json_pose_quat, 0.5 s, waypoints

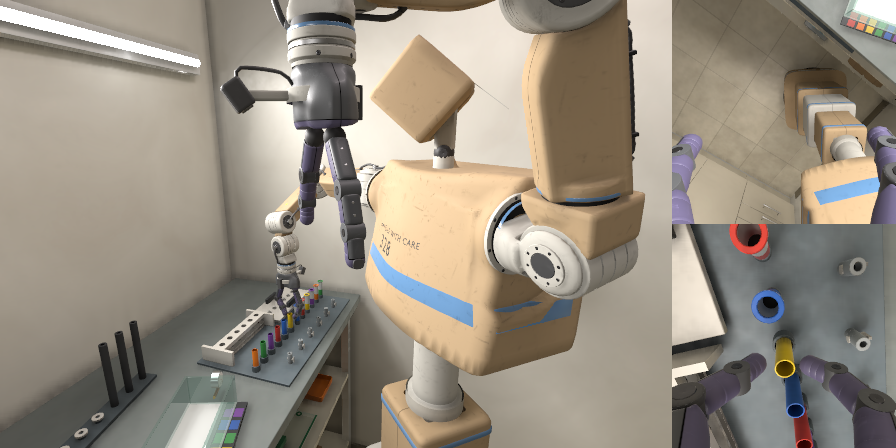R 230 -476 74, -2 1 -100, -58 81 2, 26, tips 0 -22 146, 0 20 147. L 328 243 554, 0 0 -100, 0 -100 0, 126, tips 0 75 146, 0 -74 147. Base. Camera 430 564 646, -32 -91 -25, -94 33 -1
{"right": {"position": [0.230, -0.476, 0.074], "rotation": [0.006, 0.305, -0.952, -0.008], "gripper": 0.026, "thumb": [0.000, -0.022, 0.146], "index": [0.000, 0.020, 0.147]}, "left": {"position": [0.328, 0.243, 0.554], "rotation": [0.000, -1.000, 0.000, 0.001], "gripper": 0.126, "thumb": [0.000, 0.075, 0.146], "index": [0.000, -0.074, 0.147]}, "base": [0.000, 0.000, 0.000]}

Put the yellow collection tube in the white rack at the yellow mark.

{"right": {"position": [0.229, -0.476, 0.071], "rotation": [0.004, 0.305, -0.952, -0.008], "gripper": 0.010, "thumb": [0.000, -0.014, 0.146], "index": [0.000, 0.011, 0.147]}, "left": {"rotation": [0.000, -1.000, 0.000, 0.000]}, "base": [0.000, 0.000, 0.001]}
